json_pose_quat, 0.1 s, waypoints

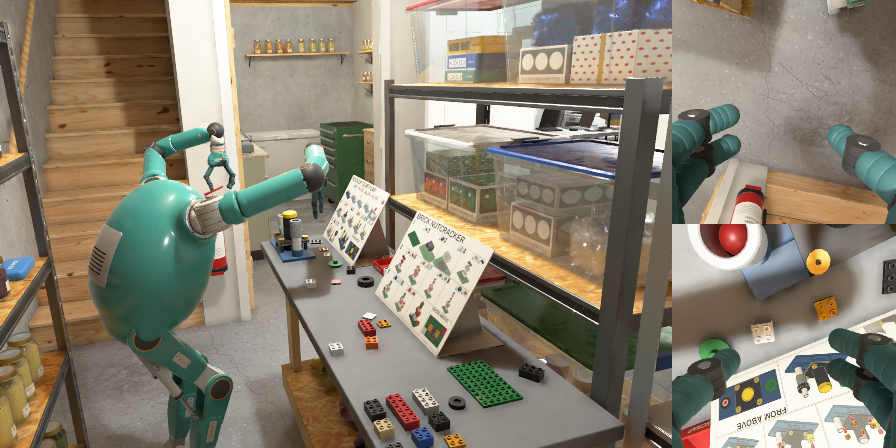R 544 -171 180, 1 0 -100, 72 70 1, 60, tips 0 -39 146, 12 38 147, -12 38 147. L 387 288 244, -1 0 -100, -98 20 1, 60, tips 0 39 145, 12 -38 147, -12 -38 147. Base. Camera -653 -1703 683, 62 74 -27, 76 -65 -3
{"right": {"position": [0.544, -0.171, 0.180], "rotation": [0.002, 0.389, 0.921, 0.003], "gripper": 0.060, "thumb": [0.000, -0.039, 0.146], "index": [0.012, 0.038, 0.147], "middle": [-0.012, 0.038, 0.147]}, "left": {"position": [0.387, 0.288, 0.244], "rotation": [0.004, 0.633, -0.774, -0.002], "gripper": 0.060, "thumb": [0.000, 0.039, 0.145], "index": [0.012, -0.038, 0.147], "middle": [-0.012, -0.038, 0.147]}, "base": [0.000, 0.000, 0.000]}

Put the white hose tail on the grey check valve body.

{"right": {"position": [0.542, -0.245, 0.168], "rotation": [-0.002, 0.408, 0.913, 0.000], "thumb": [0.000, -0.040, 0.146]}, "left": {"position": [0.387, 0.289, 0.244], "gripper": 0.059}}
